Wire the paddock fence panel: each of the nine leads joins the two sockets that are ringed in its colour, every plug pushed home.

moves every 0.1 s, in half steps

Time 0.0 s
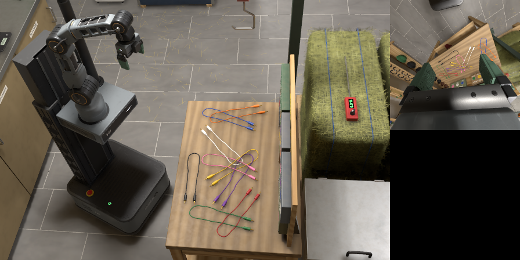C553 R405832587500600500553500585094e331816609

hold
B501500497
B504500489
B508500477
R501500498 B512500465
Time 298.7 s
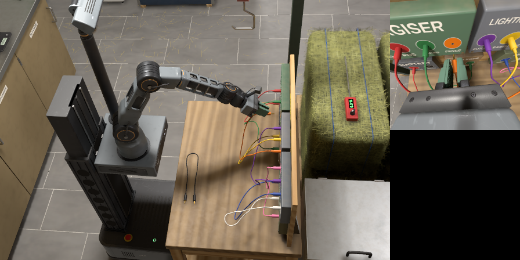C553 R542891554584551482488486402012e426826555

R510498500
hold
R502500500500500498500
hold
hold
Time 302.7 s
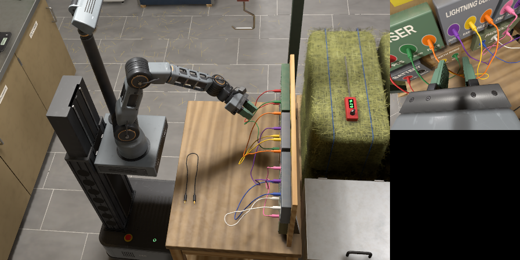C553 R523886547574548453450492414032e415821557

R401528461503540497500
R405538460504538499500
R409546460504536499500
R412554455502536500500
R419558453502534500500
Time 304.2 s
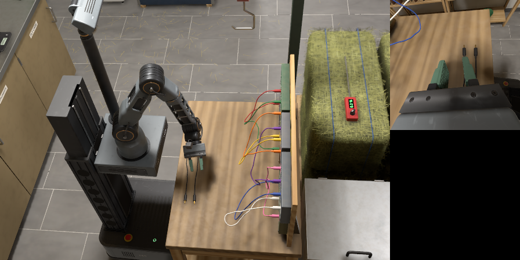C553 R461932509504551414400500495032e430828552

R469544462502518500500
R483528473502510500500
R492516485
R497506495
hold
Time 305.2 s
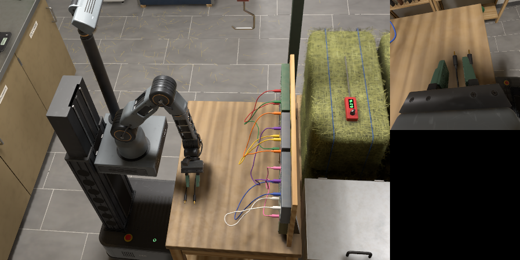C553 R456944496497551414400500504032e439835543

R502542448
R503538467
R503530485500500500468
R501518498
R500510502
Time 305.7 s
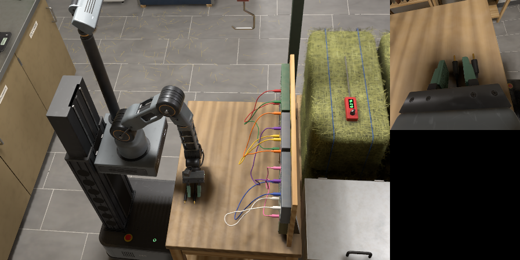C553 R457952489497551414400500504032e445843536

hold
R498504500
hold
hold
hold
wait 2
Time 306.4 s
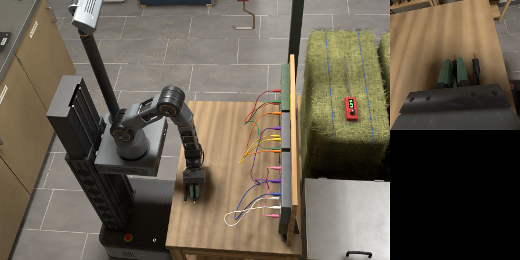C553 R457952490498551414400501503012e445843536

R502478510500494502500
R512454524500488502500
R528442549500476500500
R539448571500466500500
R545458586500460500500
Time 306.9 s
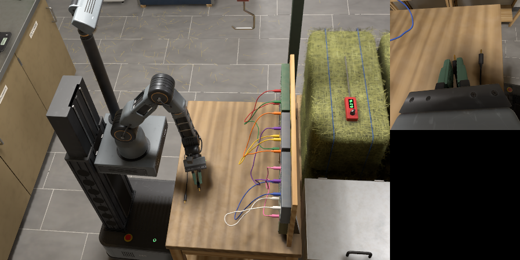C553 R464940502515551415402500483012e437834545

R545464590500458500500
R546470594500458500500
R547472596500460502500
R547474598500460502500
R548476600502462500500
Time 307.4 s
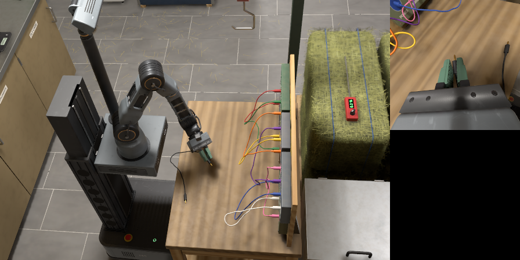C553 R476932528544551427415499448012e428827558

R546478600502462500500
R544480603502462500500
R544482603502462500500
R545482605501462498500
R540484604501462498500
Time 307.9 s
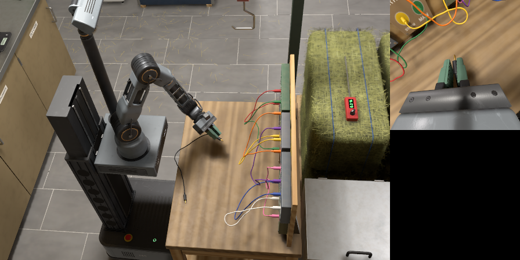C553 R488927555567552447438500422012e422825566

R541484606500460500500
R538484604500460500500
R539484608502458500500
R541484607502456500500
R546486600500458500500
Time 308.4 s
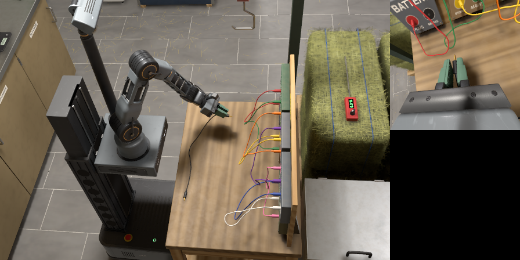C553 R499922584582551476471500404012e420826571

R562492580500464502500
R581500555500474502500
R596510523500486500500
R602518499
R603524484
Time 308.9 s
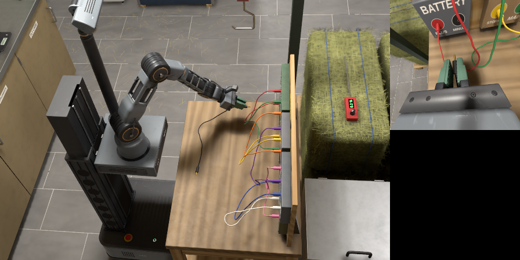C553 R523924593585552489487500401012e430833574

R599528475
R593528466
R583526460
R568518464
R552510476
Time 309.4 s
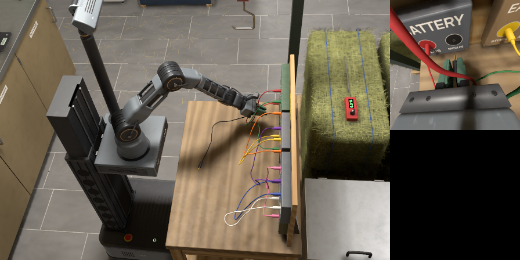C553 R544930584585552489487500401012e444844571

R534504486
R517502492
R505500495
R501500498
hold
hold
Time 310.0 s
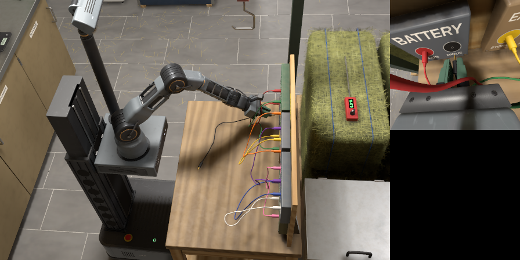C553 R548930583585552488487500401012e447847571

hold
R513500501
R523500501500498502500
R523500501
R516498498
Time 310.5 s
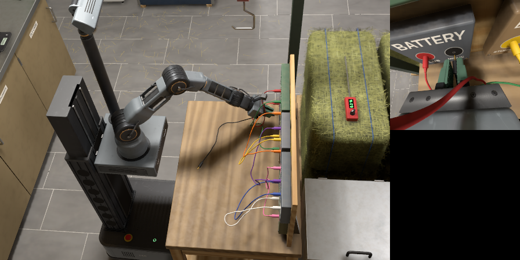C553 R552930583584552489488500401012e448849570

R516500498
R518500498
R522500497
R526500496500500498500
R532500495
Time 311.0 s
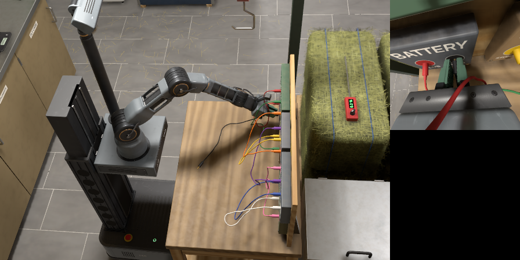C553 R556931583584553489488500401012e451852570

R534498494501500496500
R534498494
R521498495
R508498498
R498498499499502496500
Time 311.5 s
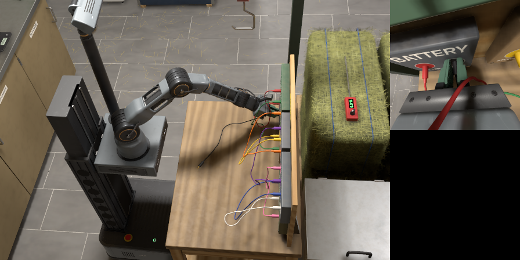C553 R557931583585552490488500401012e451853570

R496498499
hold
R497498497500500500500
R496498499
hold
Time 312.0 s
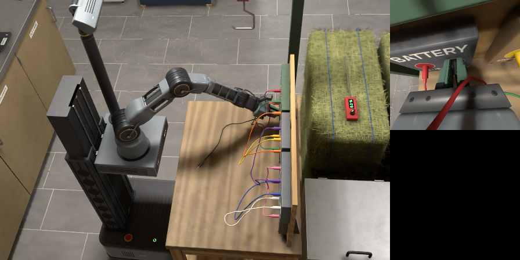C553 R557931583585552490488500401012e451852570

R496498499498502500520
hold
R496498499500500500500
hold
hold
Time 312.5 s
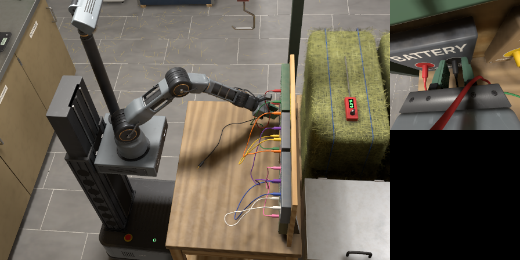C553 R557930582585552490488500401032e451852570

hold
R496498501
R476484503
R451470509
R426468517
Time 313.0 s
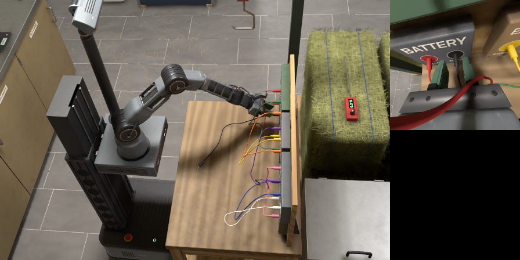C553 R549926584585552490488500401032e447847570

R411474523
R405476522
R400474519
R398472511
R400472501500502500500
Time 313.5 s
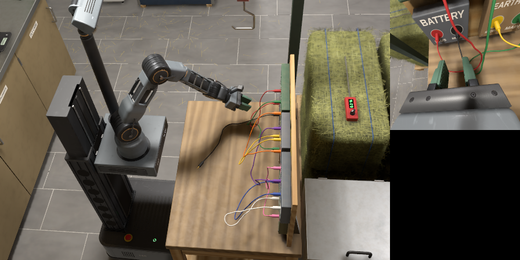C553 R523919589585552490488500401032e431832571

R403476481500512500500
R410482467502522500500
R433498458502538500500
R454510453501552498500
R465520455502558500500
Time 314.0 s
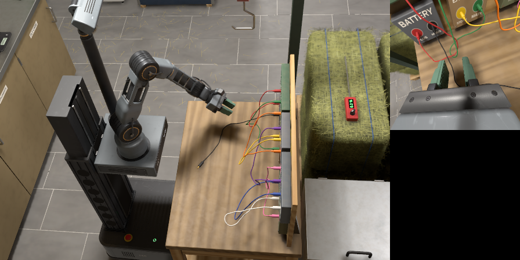C553 R504918580579551465458503409032e420826570

R467522454500560500500
R467522454498560500500
R467524456499558502500
R467522456500558502500
R467522456500558500500
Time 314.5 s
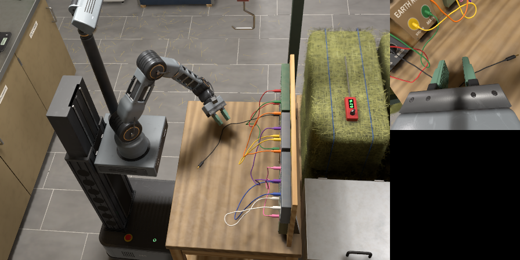C553 R495924568549552430417503444032e426831576

R468524458500558500500
R468526458498558500500
R466524459499556502500
R464526461500556502500
R465524463500558500500
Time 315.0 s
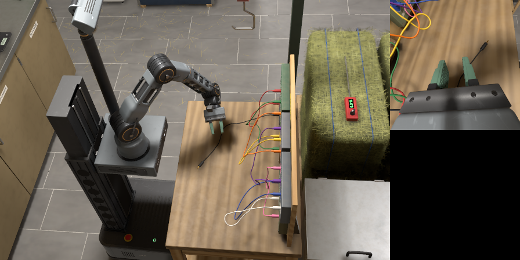C553 R486931557505552415400502495032e436838577

R467522464499558502500
R468518468500556502500
R469516470500558500500
R471516472500554500500
R471520474500550502500
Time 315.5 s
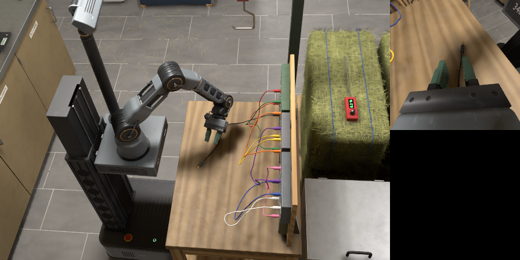C553 R477936549462552424411501545032e445844572

R473522473500538502500
R474522475500526502500
R481516482500514500500
R491508490500506500500
hold
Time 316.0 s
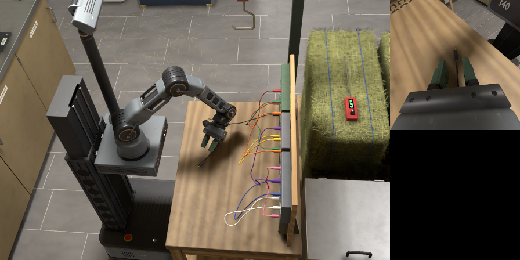C553 R472940545448552432420500560032e448847567

hold
hold
R485512479500502500500
R470528458
R464538449500502500500
R467542454500502500500
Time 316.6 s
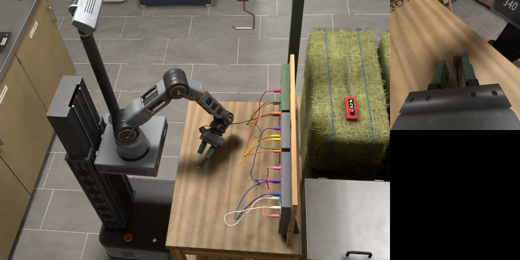C553 R467945537447552432421500562032e450848563

R479538472500502500500
R491530488500502500468
R500518498
R500510500
R500504500
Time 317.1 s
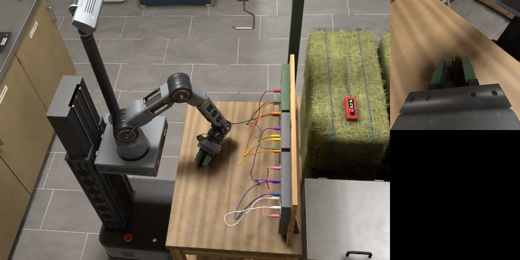C553 R464952534446551433422500563032e453852561

R500502500
hold
hold
hold
hold
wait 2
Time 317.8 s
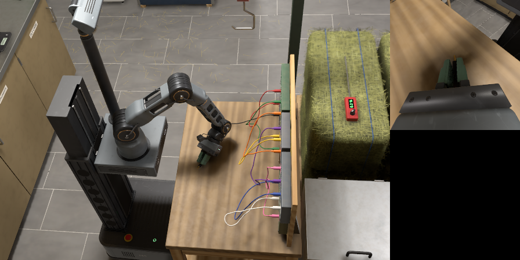C553 R465952534447551433422500562012e453852562

R507476511500492502500
R518450523500482502500
R532438542502466500500
R547440559502454501500
R554446574500448502500
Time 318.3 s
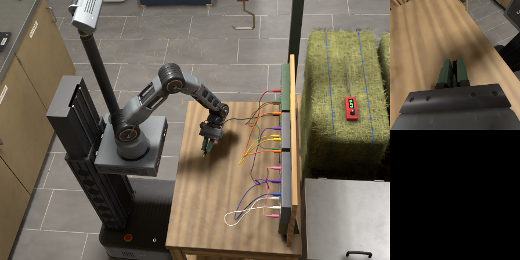C553 R473939544467552421407498538012e445844568

R556452582500446500500
R556456583502446500500
R556456583502448500500
R559458585502450500500
R559458585504450499500
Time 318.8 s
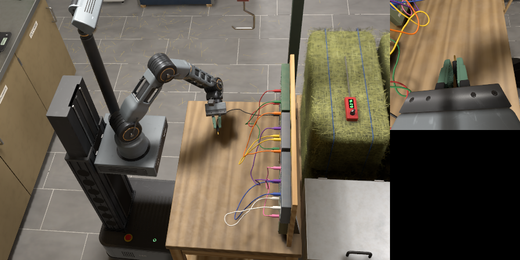C553 R489926567508553416401499490012e436839579

R559456587504450499500
R560452583501452498500
R566448579501450498500
R569446574500450500500
R573444567500448500500
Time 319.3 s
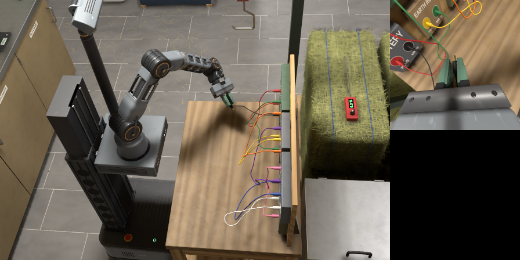C553 R506912589545554429416499446012e430836583

R579442560500448500500
R587444548500446500500
R591450537502442500500
R593454528502440500500
R591456522502442500500
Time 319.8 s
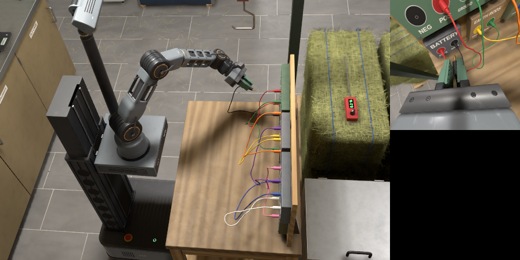C553 R530898600574554461454499411012e429834579

R590460514501444498500
R584464507501450496500
R572472500501464496500
R556484495501478498500
R536494496502490500500
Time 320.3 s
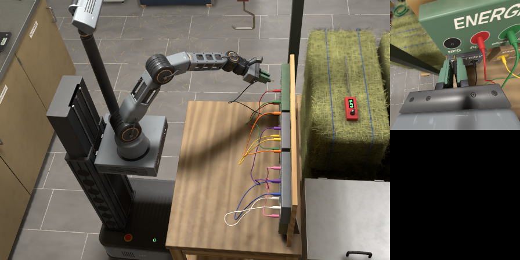C553 R549891601585552488486499401012e434835574

R518498496502496500500
hold
R501500498
hold
hold
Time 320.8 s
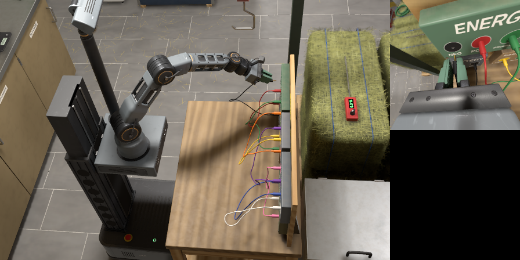C553 R550891601585552489487500401012e435836573

hold
hold
hold
hold
hold
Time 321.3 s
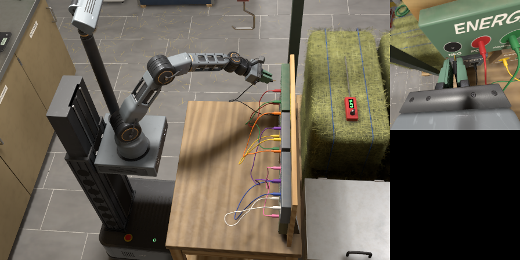C553 R550891601585552489487500401012e435836573

hold
hold
R510500500
R520498499500498500500
R522498499
R518500498
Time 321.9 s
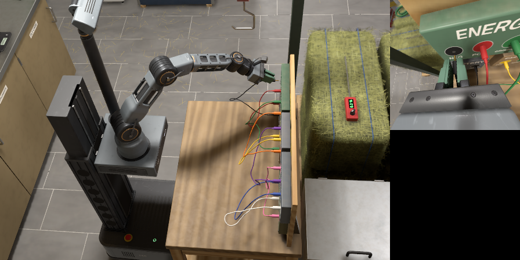C553 R553890601585552490488500401012e438838574

R516500498
R518498498
R522500497
R526500496
R532500495500500498500
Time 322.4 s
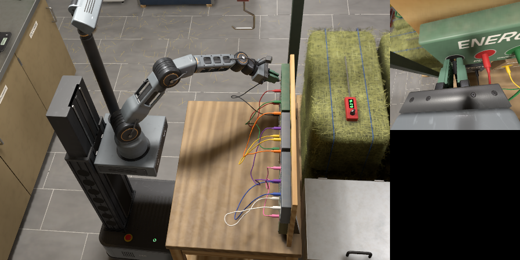C553 R558890600585552490488500401012e441842574

R534500494499500496500
R527500494
hold
R510500498
R500500500500500498500
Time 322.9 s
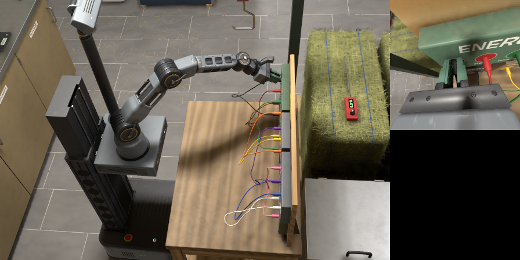C553 R559890600585552490488500401012e442843574

R498500499
R498500499
hold
R498500499
R498500499500500500518
hold
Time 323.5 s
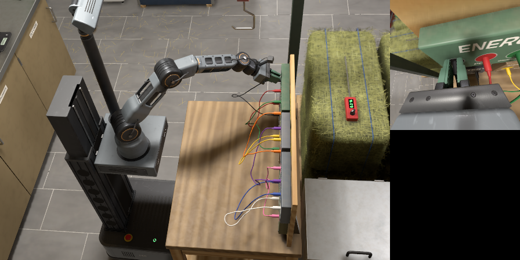C553 R559890600585552490488500401012e442842574

hold
hold
hold
hold
R496496501
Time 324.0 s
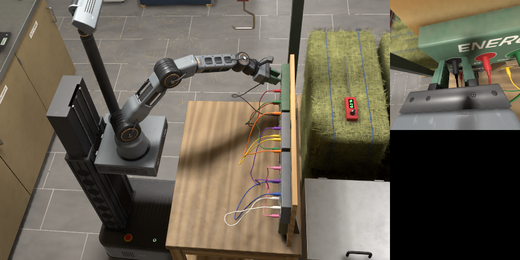C553 R559890600585552490488500401030e441842574

R474482504
R448468508
R422462510
R406466511499502502500
R396468512
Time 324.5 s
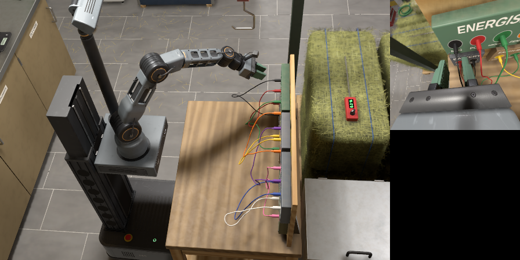C553 R540882603584552489488499401030e429831572

R392470513
R392472511500500502500
R394476510
R397478509
R403478508500500500500
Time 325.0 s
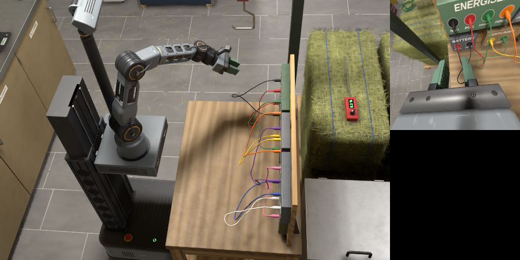C553 R512875606584553490488500401030e408820566

R422482508
R442488505500500500500
R464494504
R482496504
R494500501
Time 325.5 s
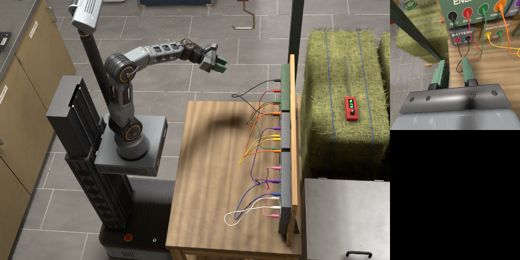C553 R500873607585552490488500401030e399817561

hold
hold
hold
hold
hold
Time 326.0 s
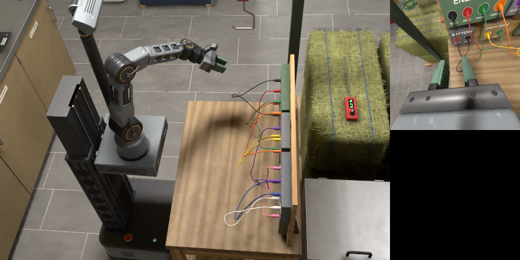C553 R500873607585552490488500401030e399817561

hold
hold
hold
hold
hold
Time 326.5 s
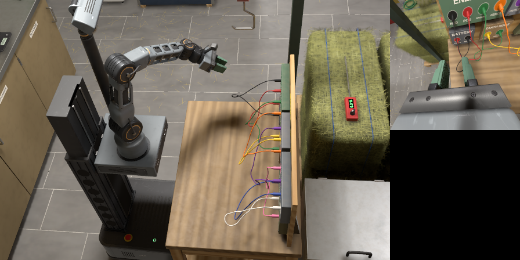C553 R500873607585552490488500401030e399817561

done
